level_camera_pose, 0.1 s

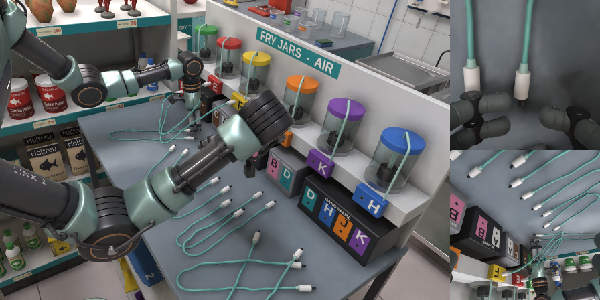R 53 446 619, -14 75 65, -98 0 -21, 126, tips 0 -75 146, 12 74 147, -12 74 147. L -60 644 1012, 9 100 -1, -13 2 99, 23, tips 0 21 129, 12 -20 131, -12 -20 130. Base. Camera 1516, 4 59 81, 100 -7 0
R513611405486575565402500479126t500500500i500500500m500500500 L485661503509600499487502599023t500500500i500500500m500500500 B500500500

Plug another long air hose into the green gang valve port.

L481662502509600499491502600023t500501500
